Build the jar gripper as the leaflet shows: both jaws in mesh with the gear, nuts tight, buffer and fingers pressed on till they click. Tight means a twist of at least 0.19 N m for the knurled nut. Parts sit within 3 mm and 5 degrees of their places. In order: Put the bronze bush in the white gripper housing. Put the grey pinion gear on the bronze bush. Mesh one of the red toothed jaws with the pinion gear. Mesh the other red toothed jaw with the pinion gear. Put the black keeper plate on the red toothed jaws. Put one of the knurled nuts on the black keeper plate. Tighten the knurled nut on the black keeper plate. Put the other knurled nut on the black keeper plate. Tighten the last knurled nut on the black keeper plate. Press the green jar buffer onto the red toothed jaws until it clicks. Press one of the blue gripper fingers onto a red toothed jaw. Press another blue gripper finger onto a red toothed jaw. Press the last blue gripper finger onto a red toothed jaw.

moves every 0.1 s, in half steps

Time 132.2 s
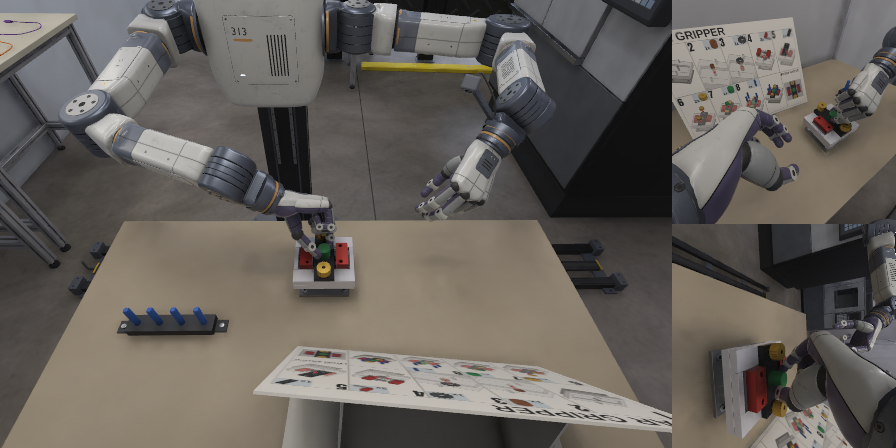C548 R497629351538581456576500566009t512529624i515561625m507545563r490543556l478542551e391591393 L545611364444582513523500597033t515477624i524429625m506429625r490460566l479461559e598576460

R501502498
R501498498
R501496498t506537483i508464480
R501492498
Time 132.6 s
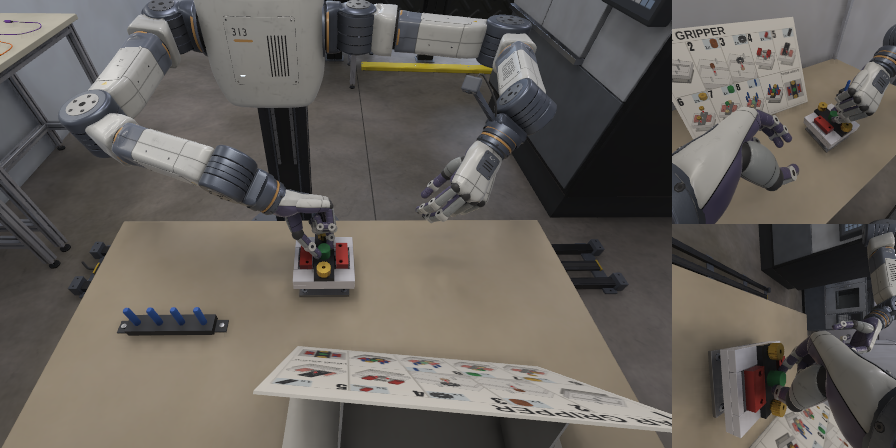C548 R497629351538582457575500566009t514529624i515561625m507545563r490543556l478542551e392590392 L545611364444582514523500597033t515477624i524429625m506429625r490460566l479461559e598576460

hold
hold
hold
R498498499t501520494i503480493
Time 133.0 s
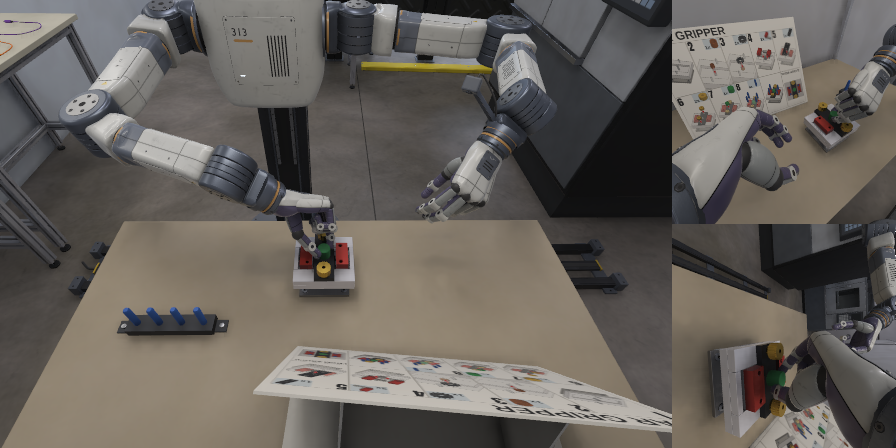C548 R497629351538582457575500566009t515529624i515560625m507545563r490543556l478542551e392590392 L545611364444582514523500597033t515477624i524429625m506429625r490460566l479461559e598576460

R498500499t499500500i500499500
Rt500498500i500502500
Rt500496500i500504500 L500502500
R500502500t500493499i500509499m500500502r500499502l500499501
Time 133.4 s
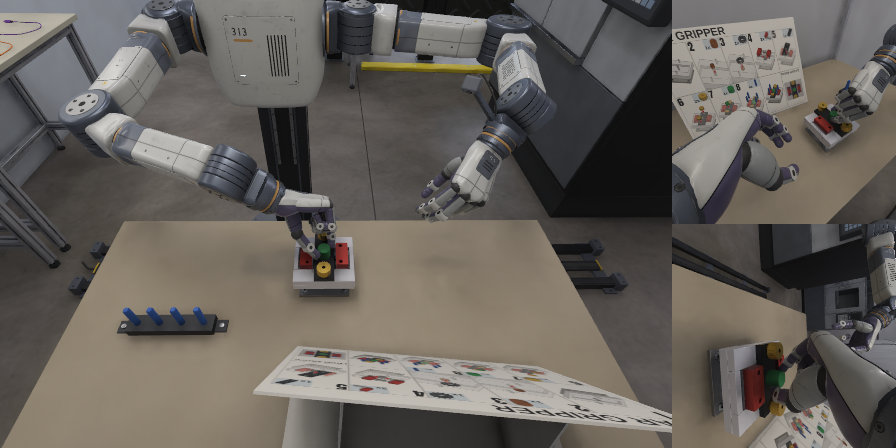C548 R497628351538582456575500566014t514526625i515564626m507545563r490543556l478542551e392590392 L545611364444582514523500597033t515477624i524429625m506429625r490460566l479461559e598576460

Ri499509499m500500504r500498504l501497503
Rt501497500i500506500m500499504r500499503l501498505
Rt501501500i500501500m500498508r500499506l500499504
Rm500499507r500499505l500500502
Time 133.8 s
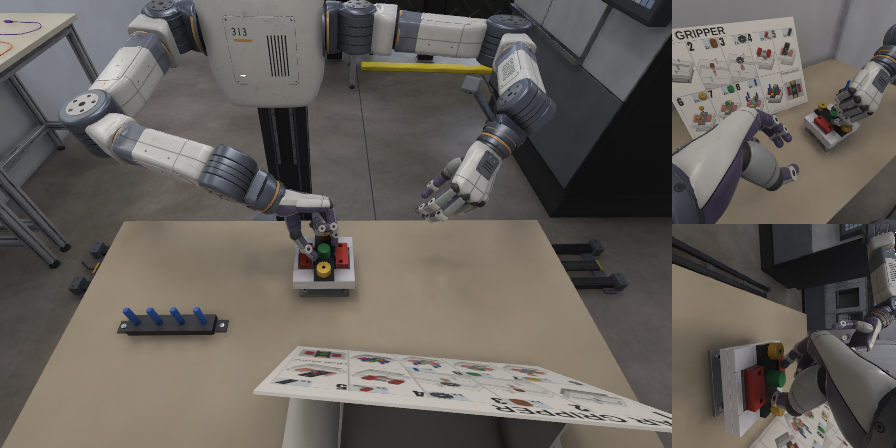C548 R497629351538582456575500566020t515522624i515571625m507543570r490541562l479539556e392590392 L545611364444582514523500597033t515477624i524429625m506429625r490460566l479461559e598576460

Rr500499505l500500503
R500496500t500504500i500497500m499501503r500500503l501500504
R501478503497502498500t501507499i501493499m500500501r500500501l500500503
R503456507491502492500t500503500i500497500m500500501r500500501l500500502e481480499
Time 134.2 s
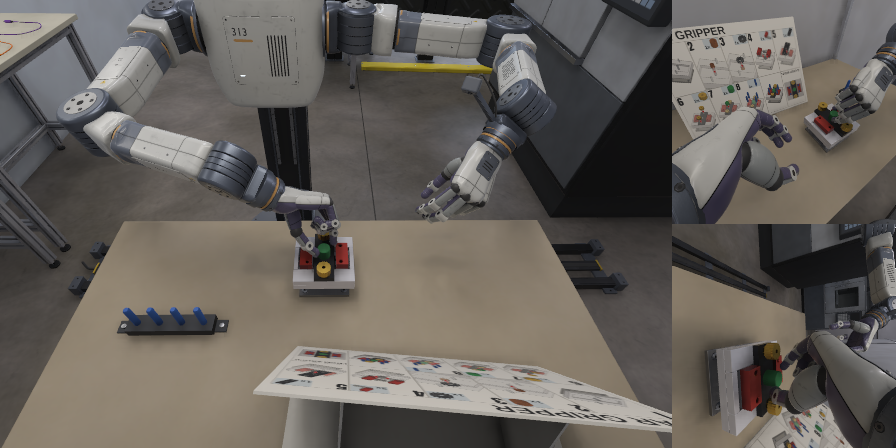C548 R497626351538581455576500565013t516527624i516567625m506543574r490540566l479539559e391590392 L545611364444582514523500597033t515477624i524429625m506429625r490460566l479461559e598576460

R505448513477502480500t501508498i501491498m500500499r500500499l500500499e461488505
R504448519465500469500t499498501i499502501m500500501r500500501l500500501e443506512
R497454519458500462500t500506499i500493499m500500499r500500499l500500499e434520518
R488460514456504461500t499496501i499504501m500500501r500500501l500500501e433532524
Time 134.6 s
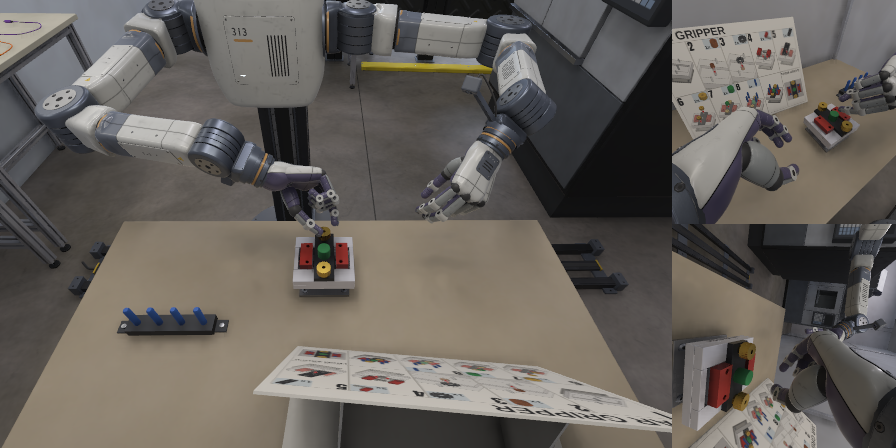C548 R498616354551561440576500565011t515529624i515565625m506543574r490540566l478539559e381589394 L545611364444582513523500597033t515477624i524429625m506429625r490460566l479461559e598576460

R475470505457512464500e433530527
R462476499460518466500e438548535
R449486487471526478500e454590546
R436498473483536489500e475620555
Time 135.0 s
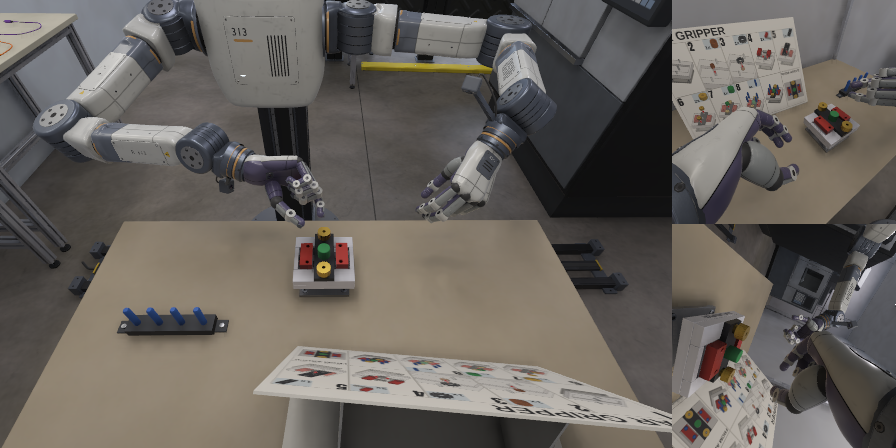C548 R491609353553531421583498555014t515526624i515567625m506543574r490540566l478539560e369600401 L545611364444582513523500597033t515477624i524429625m506429625r490460566l479461559e598576460

R424510458498546499500e491608552
R418518449511552505500
R419524445522554507500
R423528446529552507500
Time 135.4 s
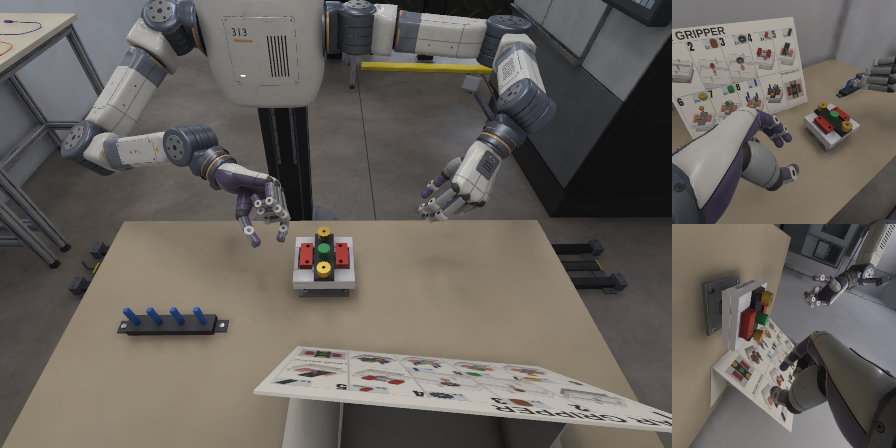C548 R472613342519539410598498520014t515526624i515567625m506543574r490540566l478539560e368617410 L545611364444582513523500597033t515477624i524429625m506429625r490460566l479461559e598576460

R428532446534550506500
R429534447535550505500
R434536448538548501500
R437536450538546497500
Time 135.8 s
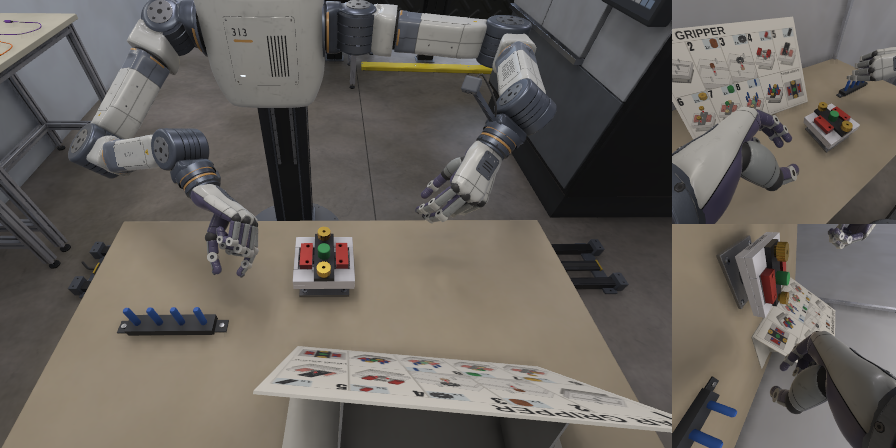C548 R458620333492558419599499490014t515526624i515567625m506543574r490540566l478539560e371618409 L545611364444582514523500597033t515477624i524429625m506429625r490460566l479461559e598576460

R439536451538544494500
R444538455534542492500
R454534461527538492500
R467528473519530493500
